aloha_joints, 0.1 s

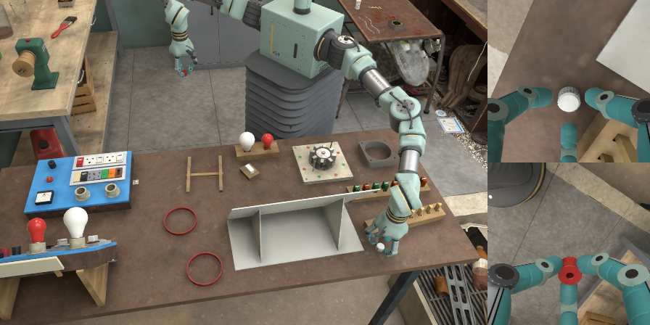R joints 119 60 -108 124 -109 106 -115, 390 -289 999, 0 1 -100, 79 -61 0, 17, tips 0 -15 146, 14 9 146, -15 9 146. L joints 92 69 -114 46 -99 88 -117, 430 693 833, 0 0 -100, 41 -91 0, 38, tips 0 27 147, 23 -13 146, -24 -13 146. Torso joints 323. Base. Camera 1207 814 1903, -50 -47 -73, -69 73 1
[1.597, 1.209, -1.989, 0.803, -1.733, 1.537, -2.047, 0.27, 0.000, 0.027, 0.147, 0.023, -0.013, 0.146, -0.024, -0.013, 0.146, 2.069, 1.055, -1.886, 2.163, -1.896, 1.857, -2.006, 0.12, 0.000, -0.015, 0.146, 0.014, 0.009, 0.146, -0.015, 0.009, 0.146, 0.323, 0.000, 0.000, 0.000]

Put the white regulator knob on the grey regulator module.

[1.550, 1.202, -1.975, 0.791, -1.704, 1.499, -2.039, 0.27, 0.000, 0.027, 0.146, 0.023, -0.013, 0.146, -0.024, -0.013, 0.146, 2.069, 1.055, -1.886, 2.163, -1.896, 1.857, -2.006, 0.01, 0.001, -0.006, 0.142, 0.000, 0.000, 0.138, -0.004, 0.004, 0.141, 0.323, 0.000, 0.000, 0.000]
